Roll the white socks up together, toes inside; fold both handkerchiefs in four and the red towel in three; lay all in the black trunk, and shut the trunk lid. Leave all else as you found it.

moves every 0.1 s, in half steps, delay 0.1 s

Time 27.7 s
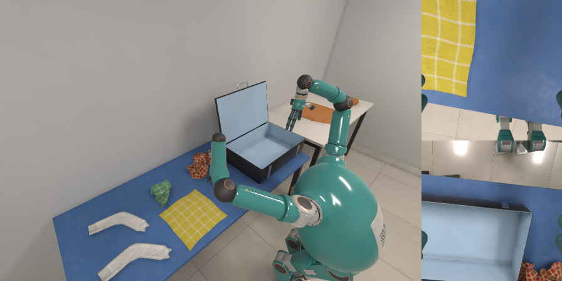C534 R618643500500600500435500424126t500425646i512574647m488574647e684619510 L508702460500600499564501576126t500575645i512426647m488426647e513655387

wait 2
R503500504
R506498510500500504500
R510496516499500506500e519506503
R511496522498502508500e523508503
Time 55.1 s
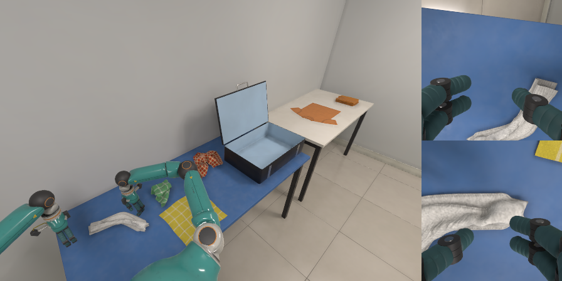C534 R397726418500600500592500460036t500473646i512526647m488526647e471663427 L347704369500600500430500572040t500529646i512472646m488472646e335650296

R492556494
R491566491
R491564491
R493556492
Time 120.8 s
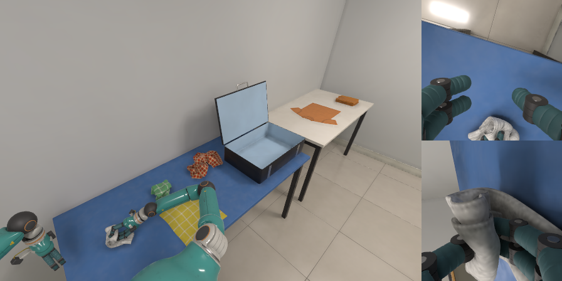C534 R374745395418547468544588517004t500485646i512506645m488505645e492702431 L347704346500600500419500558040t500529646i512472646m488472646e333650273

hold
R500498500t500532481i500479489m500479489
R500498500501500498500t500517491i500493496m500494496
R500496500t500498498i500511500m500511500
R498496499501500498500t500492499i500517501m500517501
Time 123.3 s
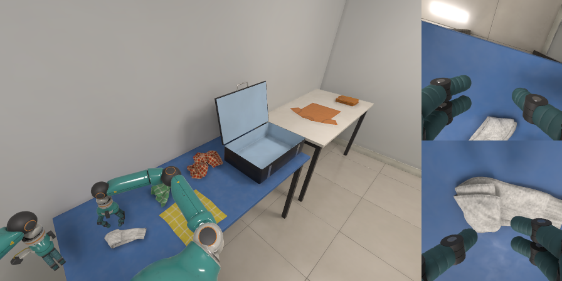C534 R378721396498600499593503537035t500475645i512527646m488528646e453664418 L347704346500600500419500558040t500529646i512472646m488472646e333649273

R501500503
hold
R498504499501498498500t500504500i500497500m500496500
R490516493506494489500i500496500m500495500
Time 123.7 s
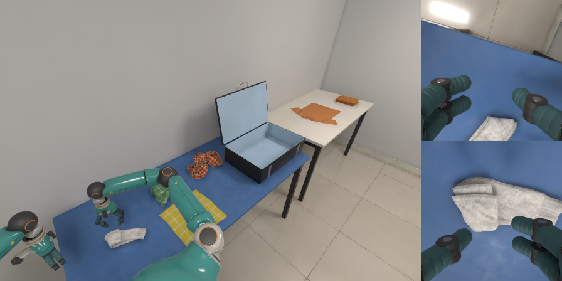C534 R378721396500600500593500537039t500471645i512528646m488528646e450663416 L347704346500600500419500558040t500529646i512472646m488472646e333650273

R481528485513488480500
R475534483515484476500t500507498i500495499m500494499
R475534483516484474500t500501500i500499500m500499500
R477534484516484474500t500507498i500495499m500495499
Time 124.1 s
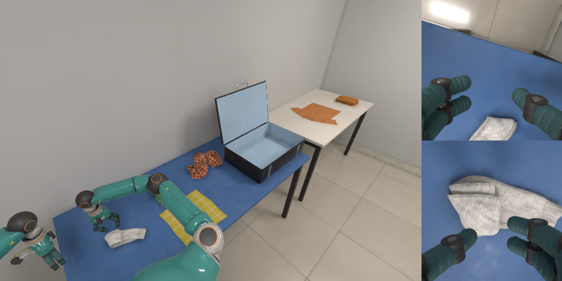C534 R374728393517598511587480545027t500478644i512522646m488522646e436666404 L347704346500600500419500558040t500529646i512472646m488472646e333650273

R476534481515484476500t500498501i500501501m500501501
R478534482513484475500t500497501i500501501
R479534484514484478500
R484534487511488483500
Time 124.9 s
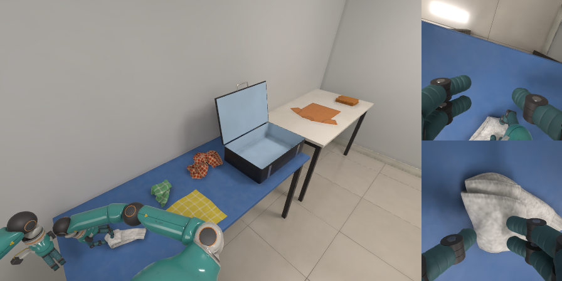C534 R368742389537589528571454553030t500476645i512523647m488523647e420679379 L347704346500600500419500558040t500529646i512472646m488472646e333650273

R498534499t500504500i500496500m500495500
R499522502i500495500m500494500
R502510501t500504500i500495500m500494500
R502504501t500504500i500495500m500494500
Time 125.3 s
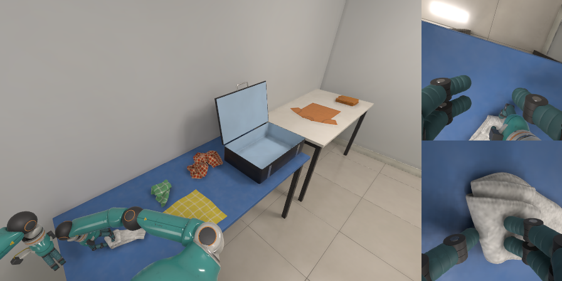C534 R368748389537588528570453553023t500479645i512519647m488519647e419683377 L347704346500600500419500558040t500529646i512472646m488472646e333650273

Rt500504500i500495500m500494500
R502502501t500504500i500495500m500494499
R502504501t500504500i500495500m500494499
R501504503t500504500i500495500m500494500
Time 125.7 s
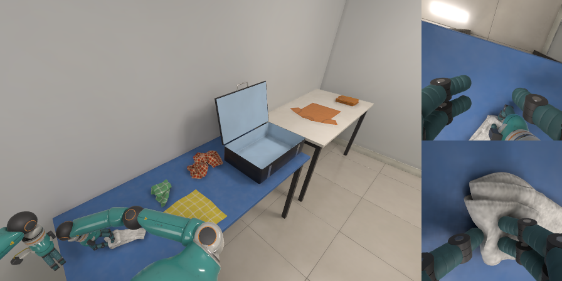C534 R368748389537588528570453553011t500484645i512513647m488512647e420683378 L347704346500600500419500558040t500529646i512472646m488472646e333650273

R501504503t500505500i500494500m500495500
R502504501t500505500i500494500m500494500
R502504501t500505500i500493499m500493499
Rt500506500i500492499m500493499
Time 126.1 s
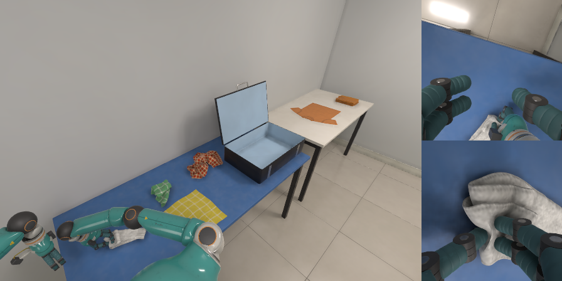C534 R369749389537588528570453553005t500487646i512510648m488509648e420683378 L347704346500600500419500558040t500529646i512472646m488472646e333650273

Rt500507500i500492499m500492499
Rt500509496i500491496m500491496
Rt500523488i500480490m500480490
Rt500533478i500471483m500470483
Rt500535476i500469482m500469481
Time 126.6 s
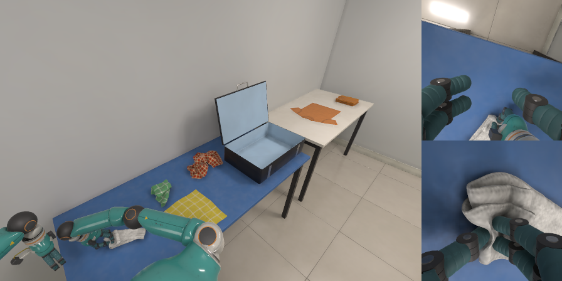C534 R369749389537588529570453553000t500490646i512508648m488507648e420683378 L347704346500600500419500558040t500529646i512472646m488472646e333650273

Rm500469482
Rt500534477
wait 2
Ri500470483
R500504500497500505500
R499498502487504520500
R501492503479508532500
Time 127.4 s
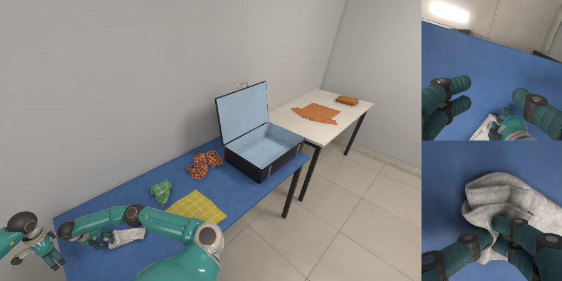C534 R369749389535590527572456554000t500491646i512507648m488506648e420683380 L347704346500600500419500558040t500529646i512472646m488472646e333650273

R504488505472510540500
R505486503469512547500
R505482503467512550500
R505482503467512550500
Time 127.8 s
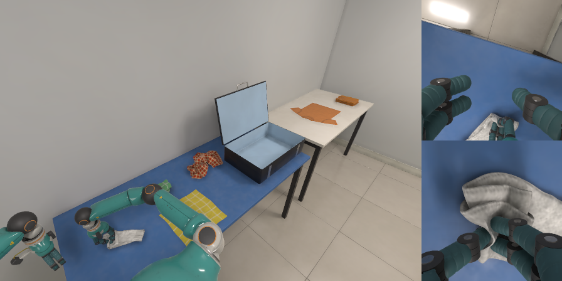C534 R369746389506600506585491553000t500491646i512506647m488505648e433676403 L347704346500600500419500558040t500529646i512472646m488472646e333650273

R507484504470512550500
R509488505471512551500
R510490503473510551500
R510492503474510554500
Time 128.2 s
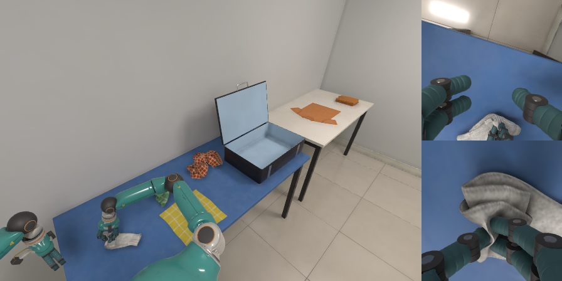C534 R370742390464592484582539541000t500491646i512506647m488504647e460681424 L347704346500600500419500558040t500529646i512472646m488472646e333650273

R510494503476510555500
R512494502477510553500
R512496502478510552500
R512498502479508550500
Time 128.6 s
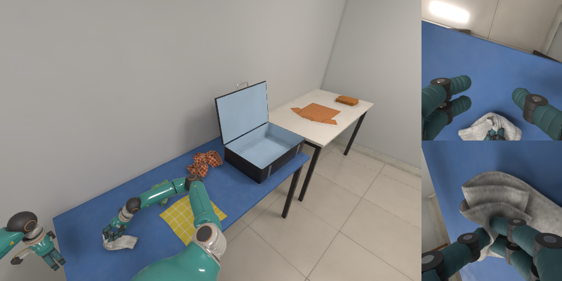C534 R371740390434571476565571527000t500491646i512505647m488504647e476688430 L347704346500600500419500558040t500529646i512472646m488472646e333650273

R520500501482506543500m500472483
R528504503486504531500
R533508506493504519500e555526499
R537512506495502509500e546510499
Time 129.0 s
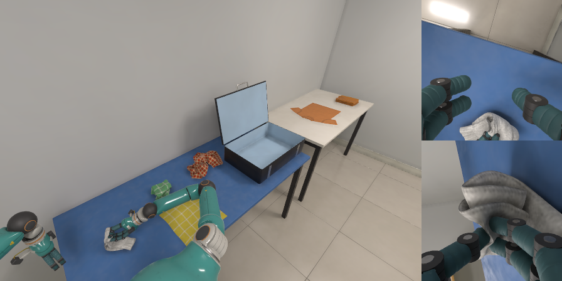C534 R376739391416547472544588515000t500491646i512505647m488504647e493701431 L347704346500600500419500558040t500529646i512472646m488472646e333650273

R540516505499500502500e540498501
R541516508502500496500e534488500
R541518508504500488500e526478502
R539514507505500482500e521470504
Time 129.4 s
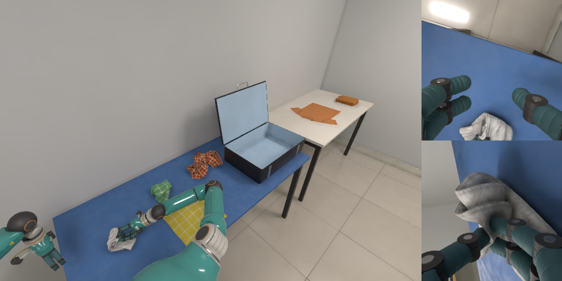C534 R384742392416547473545588515000t500491646i512505647m488504647e502701431 L347703346500600500419500558040t500529646i512472646m488472646e333650273

R539518507508500477500
R539516507509500473500
R529514504507500479500
R513506500
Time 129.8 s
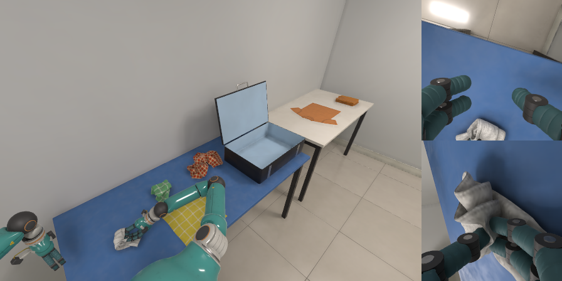C534 R393746394426563476559578520000t500491646i512505647m488504647e505693432 L347704346500600500419500558040t500529646i512472646m488472646e333650273

R502502501500500496500
hold
hold
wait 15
R502500501505500487500
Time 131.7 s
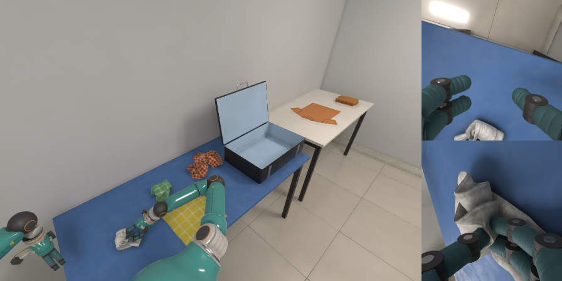C534 R394747394427564476561577520000t500491646i512505647m488504647e505693432 L347704346500600500419500558040t500529646i512472646m488472646e333650273

R504500502508500475500t500529481i500477487m500477486
R502498501510500472500t500514492i500491494m500492494
R503498499510500472500t500502499i500501499m500502499
R504498500510500472500t500490500i500512500m500514500e456470502
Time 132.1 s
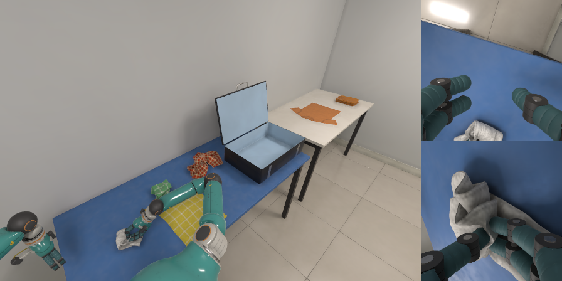C534 R394747394437575479571567524000t500491646i512506647m488504647e499689433 L347704346500600500419500558040t500529646i512472646m488472646e333650273

R505498503507500474500t500484500i500518499m500520499
R504498502508500477500t500483499i500518499m500519499
R504498500507500479500t500487499i500508500m500509500
R504498502507500479500t500495500i500501501m500502501
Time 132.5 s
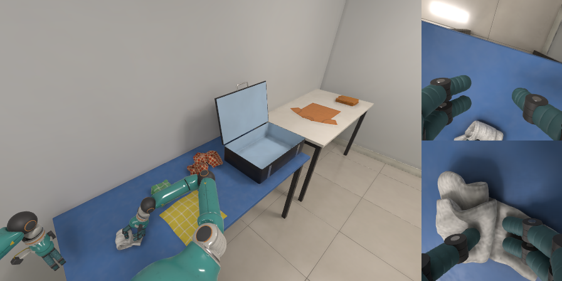C534 R396747394452586484582550527027t500477645i512521646m488521646e491684433 L347704346500600500419500558040t500529646i512472646m488472646e333650273

R504496502507500479500i500501501m500503501
R504482500507500481500t500502500
R504464500507500481500t500502500m500502500
R496452500506504480500
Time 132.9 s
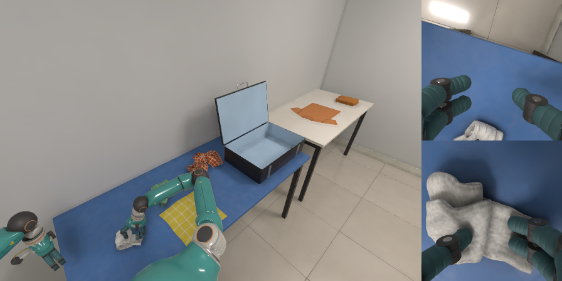C534 R397745395466593489589536529035t500472645i512524647m488525647e484680432 L347704346500600500419500558040t500529646i512472646m488472646e333650273

R486446497507506479500m500499500
R471438494506510476500
R460432490508514472500e416446465
R452430488509518471500 Le500500500
